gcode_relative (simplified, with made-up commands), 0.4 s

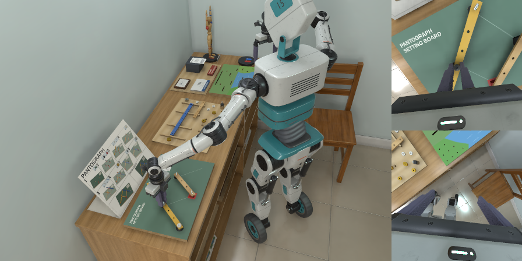R 417 -143 331, 0 0 -100, 0 -100 0, 128. L -26 778 53, 0 0 -100, 50 -87 0, 19. Base. Camera -998 996 1344, 69 -31 -66, -47 -88 -8

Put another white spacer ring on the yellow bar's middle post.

T2 G91 G1 X-0.1 Y0.0 Z-0.6 A0.0 B0.0 C0.0 S31.8
